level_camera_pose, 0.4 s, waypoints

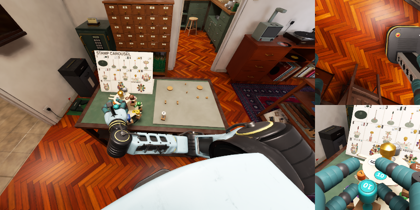R -200 395 305, -36 26 90, 93 0 37, 17, tips 19 -16 131, 19 17 131, -19 17 131, -19 -17 131. L -508 224 -54, 0 100 0, 90 0 43, 112, tips 19 66 131, 19 -66 131, -19 -66 131, -19 66 131. Base. Head -26 52. Camera 622, 0 79 61, 100 0 0
R450599326464526590593500537017t500500500i500500500m500500500r500500500 L373556237500600500590500543112t500500500i500500500m500500500r500500500 B500500500 E500500

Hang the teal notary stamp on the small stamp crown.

R451599332t500501500m500470485r500531484 L373556236
